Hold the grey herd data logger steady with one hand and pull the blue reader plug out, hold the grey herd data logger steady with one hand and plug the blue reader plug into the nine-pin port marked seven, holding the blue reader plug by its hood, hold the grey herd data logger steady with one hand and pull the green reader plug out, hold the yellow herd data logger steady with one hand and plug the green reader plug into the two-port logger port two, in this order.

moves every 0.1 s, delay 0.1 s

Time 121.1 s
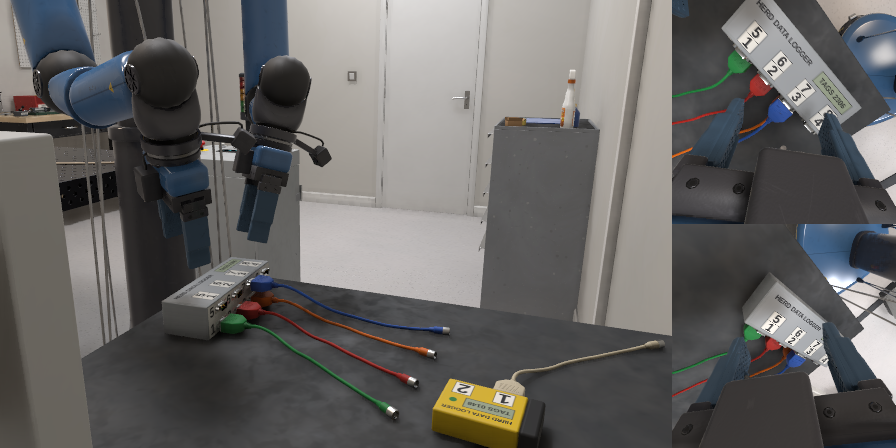C515 R454556422496597525451477584061e402505465 L470559447479595477455512588077e467518539

R518487497489527510500 L489482502494472508500
R523487500490528510500 L489482502493472509500
R525488503491527510500 L490482502493473510500
R524489503492525512500 L491483502493475511500
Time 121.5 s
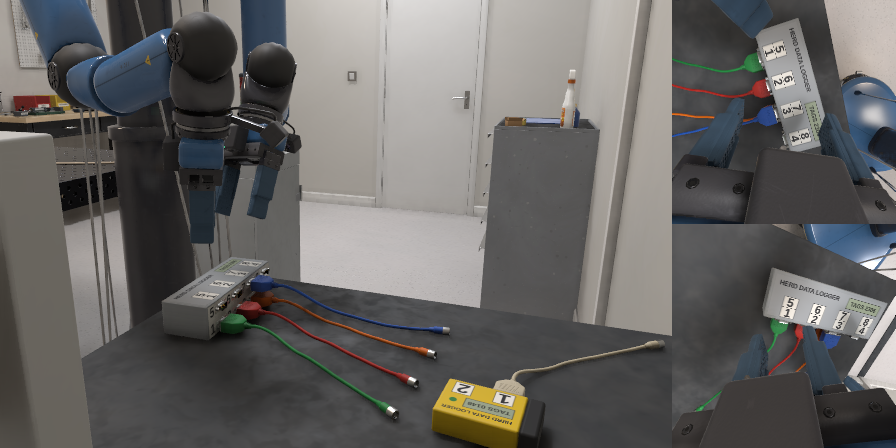C515 R463551421488599512494487599038e411500465 L465550448482589459421511560077e465518549

R522490503493523512500 L491484502494477511500
R517491503494518509500 L493487501495482509500
R512494502495513505500 L495491500496488507500
R506497501497507502500 L497496500498494504500
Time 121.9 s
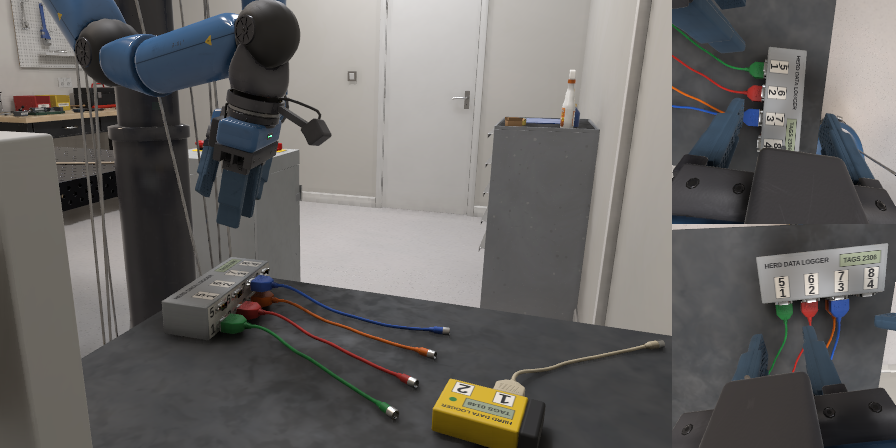C515 R472546422476597508527499596038e421492463 L462544448484582446405501530077e464518556

hold
L499500500
hold
hold
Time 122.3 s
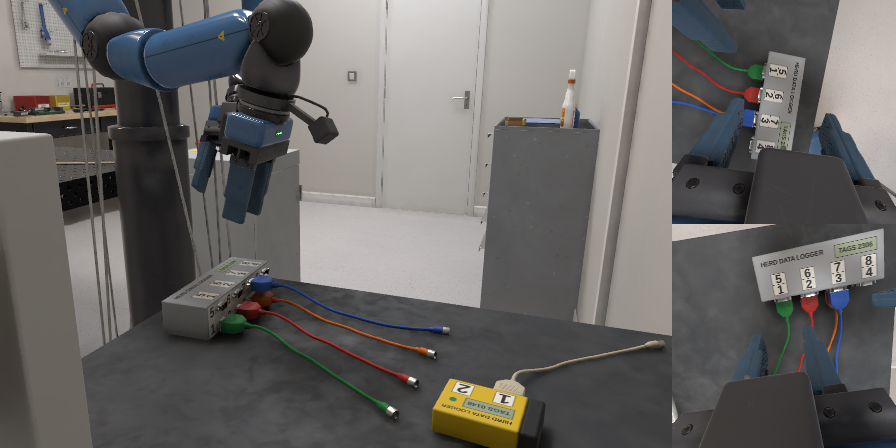C515 R473546422475597508529500596038e421492463 L462544448484582445404500528077e464518557

R500504500e500504500 L500504501e500504500
R500511500e500511500 L500511501e500512500
R500519500e500518500 L500519500e500518500
R500524500e500520500 L500524500e500520501
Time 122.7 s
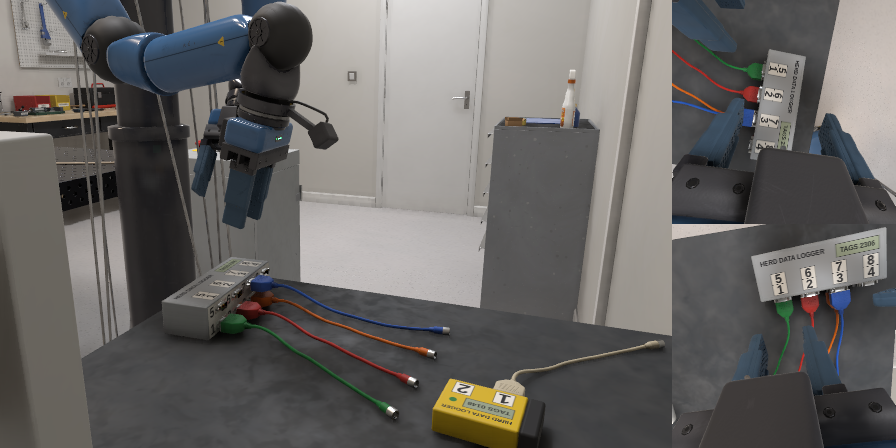C515 R473550422475597508529500596038e421496463 L462547449484582445404500529077e464522557

R500525500e500520500 L500525500e500520501
R500522500e500520500 L500522500e500520500
R500519500e500520500 L500519500e500520499
R500518500e500520500 L500518500e500520499
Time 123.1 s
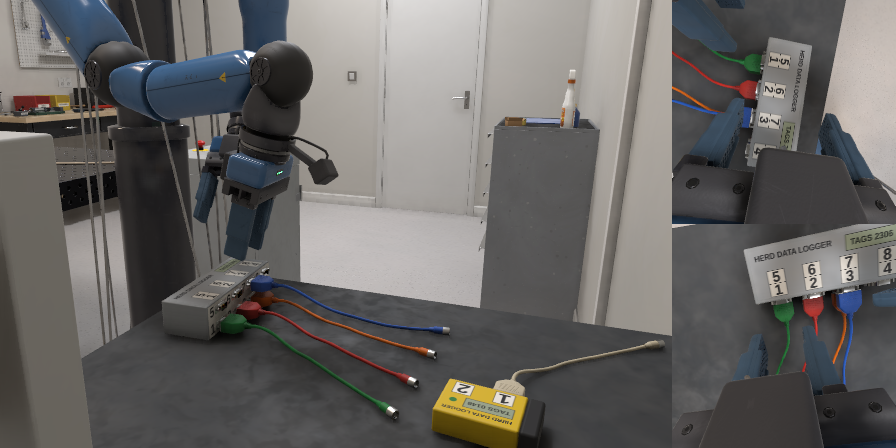C515 R473560422475597508529500596038e421505463 L462558448484582445404500529077e464531557

R500519500e500520500 L500519500e500520500
R500519500e500520500 L500519500e500520500
R500518500e500520500 L500518500e500520499
R500513500e500520500 L500513500e500520498
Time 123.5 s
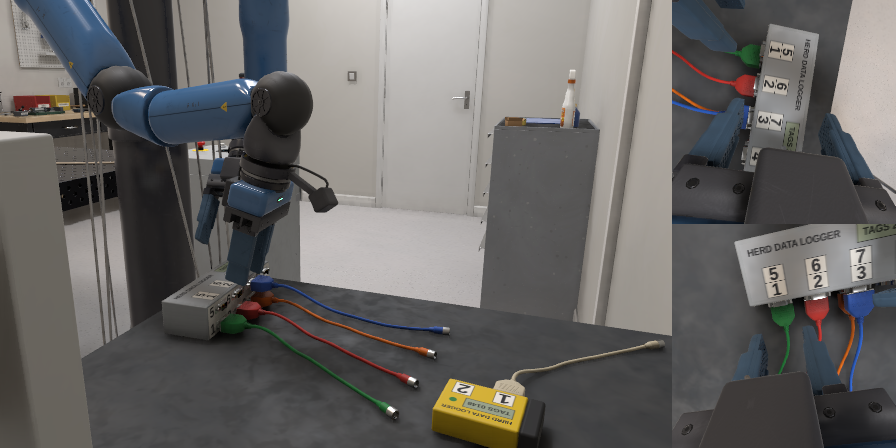C515 R473570422476597508529500596038e421514463 L462567448484582445404500529077e464540557

hold
hold
hold
hold
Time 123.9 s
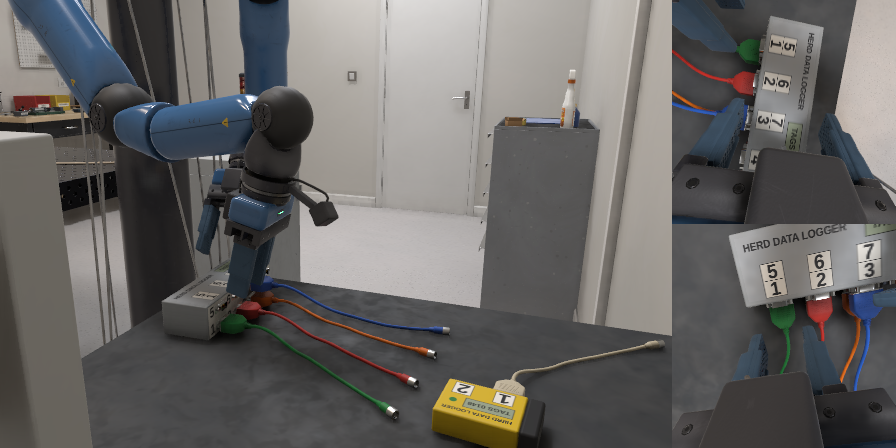C515 R473571422476597508529500596038e422517463 L462568448484582445404500529077e464543557

hold
R496513502 L498505493
R492524503 L496510487
R491528503 L496514485
